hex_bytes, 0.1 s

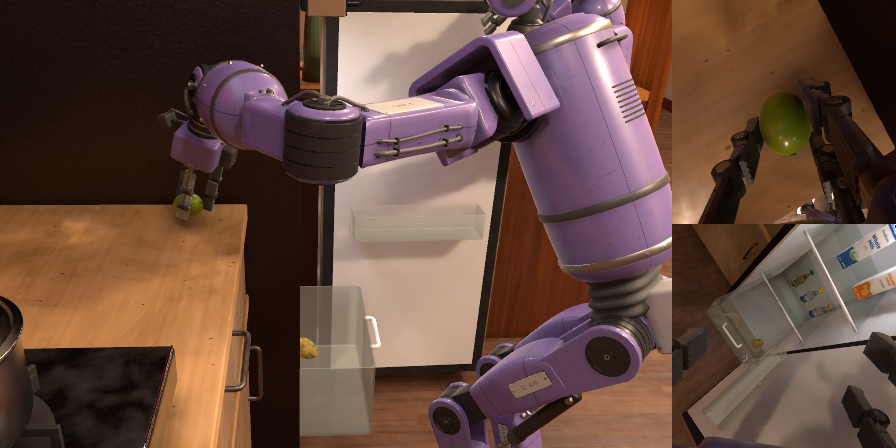R 398 272 1583, -71 68 -17, -60 -47 65, 128. L -262 496 1153, -27 94 22, 24 -15 96, 40. Camera 1239, 1 42 91, 100 -2 0

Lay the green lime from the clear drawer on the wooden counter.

8008008008008008000017EE7F484E800800800B8A
